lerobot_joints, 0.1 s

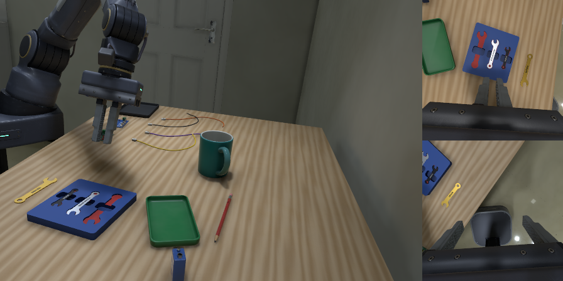R joints -26 35 0 81 -19 74 33, 485 -52 186, 0 0 -100, 0 -100 0, 110. L joints 12 32 12 85 -13 50 -35, 568 219 120, 22 -27 -94, -62 -78 8, 12. Torso joints 452. Camera 1228 23 386, -77 53 -36, 53 84 10
{"right_j1.pos": -26.5, "right_j2.pos": 34.5, "right_j3.pos": 0.1, "right_j4.pos": 81.2, "right_j5.pos": -18.7, "right_j6.pos": 74.4, "right_j7.pos": 33.2, "right_grip.pos": 100, "left_j1.pos": 11.9, "left_j2.pos": 32.3, "left_j3.pos": 12.1, "left_j4.pos": 85.1, "left_j5.pos": -12.5, "left_j6.pos": 50.5, "left_j7.pos": -35.4, "left_grip.pos": 11, "t1.pos": 452.4}

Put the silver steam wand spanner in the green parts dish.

{"right_j1.pos": -26.5, "right_j2.pos": 34.5, "right_j3.pos": 0.1, "right_j4.pos": 81.2, "right_j5.pos": -18.7, "right_j6.pos": 74.4, "right_j7.pos": 33.2, "right_grip.pos": 100, "left_j1.pos": 12.2, "left_j2.pos": 39.5, "left_j3.pos": 14.9, "left_j4.pos": 81.5, "left_j5.pos": -13.1, "left_j6.pos": 44.3, "left_j7.pos": -42.1, "left_grip.pos": 11, "t1.pos": 452.4}
